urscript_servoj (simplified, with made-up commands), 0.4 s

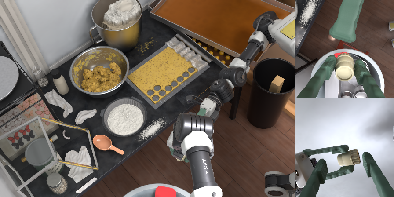R joints 64 57 -63 125 6 2 -39, 541 -83 960, 50 86 4, 2 3 -100, 71. L joints 141 9 -97 95 -72 13 -114, 560 -20 963, 7 -20 -98, -91 38 -14, 37. Torso joints 344. Camera 524 519 2186, 12 -53 -84, -99 -10 -8
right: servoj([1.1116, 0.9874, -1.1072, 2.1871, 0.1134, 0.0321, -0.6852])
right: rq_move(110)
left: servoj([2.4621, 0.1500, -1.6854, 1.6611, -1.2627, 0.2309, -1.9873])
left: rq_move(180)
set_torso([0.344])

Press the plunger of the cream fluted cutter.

right: servoj([1.0828, 0.9732, -1.1198, 2.2057, 0.1400, 0.0214, -0.7293])
left: servoj([2.5698, -0.0489, -1.8340, 1.4547, -1.3344, 0.4383, -2.1571])
left: rq_move(191)
set_torso([0.343])
